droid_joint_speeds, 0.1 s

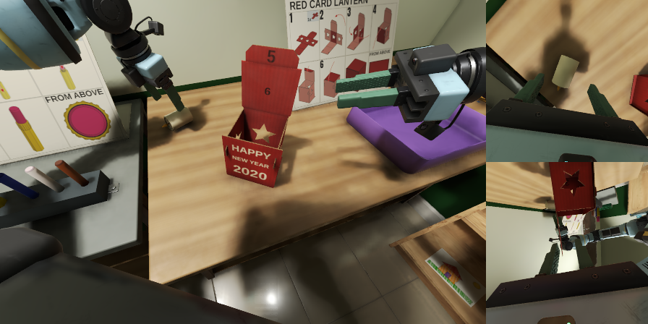R joints 116 47 -65 99 -42 54 -59, 543 -76 987, -2 96 -28, -99 -5 -11, 31. L joints 145 54 -100 92 98 -81 16, 606 323 875, 21 -11 -97, -36 -93 2, 85. Torso joints 249. Base. Head 14 51. Camera 235 19 1144, 61 16 -77, 25 -97 0

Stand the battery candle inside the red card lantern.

[0.00, 0.00, 0.00, 0.00, 0.00, 0.00, 0.00, 0.72, -0.26, 0.12, 0.02, 0.06, -0.11, 0.29, -0.47, 0.23, 0.001, 0.000, 0.000, 0.00, 0.00, 0.00]
